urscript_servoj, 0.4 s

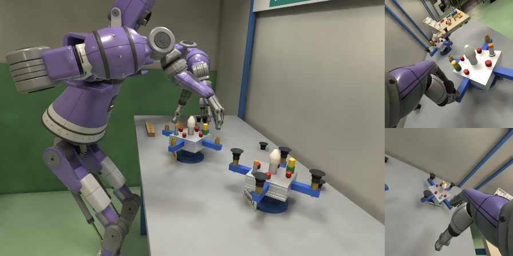R joints 109 94 -66 124 -100 71 -148, 433 -369 250, 0 0 -100, 100 0 0, 96, tips 15 -12 123, 21 106 124, 4 106 125, -13 107 122. L joints 127 50 -110 126 70 -42 30, 435 58 131, 1 0 -100, -58 82 -1, 9, tips 17 -29 123, 16 -61 125, 6 -45 62, -10 -43 55. Torso joints 421. Base. Camera 502 -1101 468, -10 95 -31, 99 13 6
servoj([1.8995, 1.6363, -1.1482, 2.1636, -1.7391, 1.2449, -2.5753]) # right
rq_move(0) # right
set_thumb([0.015, -0.012, 0.123]) # right
set_index([0.021, 0.106, 0.124]) # right
set_middle([0.004, 0.106, 0.125]) # right
set_ring([-0.013, 0.107, 0.122]) # right
servoj([2.2163, 0.8813, -1.9176, 2.2048, 1.2194, -0.7388, 0.5191]) # left
rq_move(231) # left
set_thumb([0.017, -0.029, 0.123]) # left
set_index([0.016, -0.061, 0.125]) # left
set_middle([0.006, -0.045, 0.062]) # left
set_ring([-0.010, -0.043, 0.055]) # left
set_torso([0.421])
set_base([0.000, 0.000, 0.0000])

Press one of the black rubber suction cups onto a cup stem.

servoj([2.1993, 0.8772, -1.9205, 2.2023, 1.1945, -0.7334, 0.5300]) # left
rq_move(255) # left
set_thumb([0.018, -0.043, 0.119]) # left
set_index([0.018, -0.045, 0.119]) # left
